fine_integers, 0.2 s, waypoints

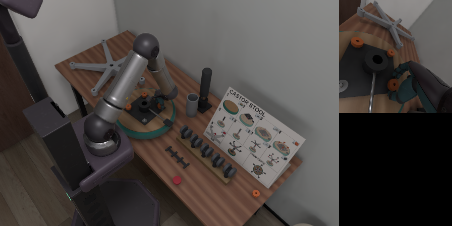R 486 145 89, 0 0 -100, 37 93 0, 44, tips 15 18 125, 24 76 125, 6 77 125, -10 40 66, -22 40 59. Base. Camera -192 -673 1307, 43 47 -77, 74 -67 1
48562,14468,8910,5846,30835,-50,4388,1450,1754,12451,2400,7618,12539,642,7666,12548,-977,3991,6599,-2173,3961,5927,0,0,0

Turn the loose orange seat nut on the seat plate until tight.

47782,16113,9139,5847,30837,-54,4429,1440,1705,12486,2403,7612,12541,640,7648,12543,-975,3977,6601,-2160,3961,5932,15,14,-2
